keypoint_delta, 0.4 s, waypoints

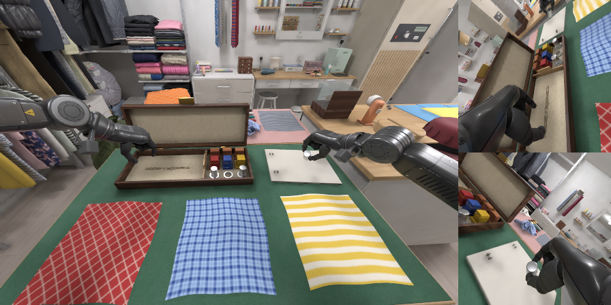R 296 362 431, -11 94 31, -39 -33 86, 11, tips 15 29 124, 15 66 125, 7 45 64, -10 42 58, -22 42 52. L -283 342 386, -10 98 14, -79 1 -61, 26, tips 15 -19 124, 15 -75 125, 6 -43 74, -10 -40 66, -21 -39 59. Base. Head -3 30. Camera 1270, 1 64 77, 100 -1 0

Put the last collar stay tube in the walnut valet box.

R383493511426487458439499442t500505498i501495498m500500500r501499501l500500500 L500500500503500503496500498t500500500i500500500m500500500r500499500l500500500 B500500500
